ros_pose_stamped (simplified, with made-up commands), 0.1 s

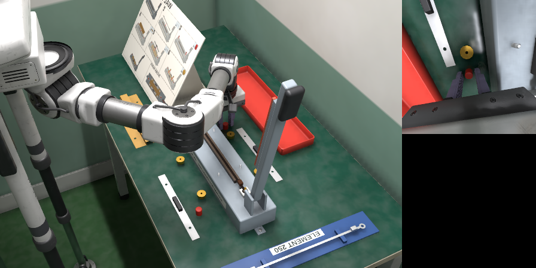R 707 61 20, 0 1 -100, -99 -16 0, 27. Base. Camera 359 -1028 1055, 17 71 -69, 96 -27 -3
pose: {position: {x: 0.7069, y: 0.0613, z: 0.0203}, orientation: {x: -0.762, y: 0.647, z: 0.001, w: 0.003}}
gripper: {position: 0.0273}
base: {forward: 0.0000, left: 0.0000, turn_left: 0.000}

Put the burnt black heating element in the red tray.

pose: {position: {x: 0.7069, y: 0.0614, z: 0.0381}, orientation: {x: -0.780, y: 0.625, z: 0.001, w: 0.003}}
